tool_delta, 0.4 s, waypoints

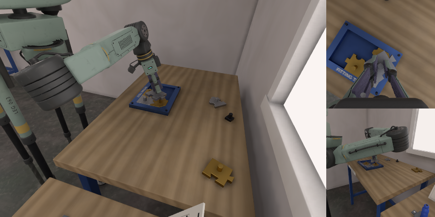R -8 364 678, 34 94 8, 23 0 -97, 15. Base. Camera 461, 3 57 82, 100 -5 0

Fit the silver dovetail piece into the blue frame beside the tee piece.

R520383509515500462485 B500500500
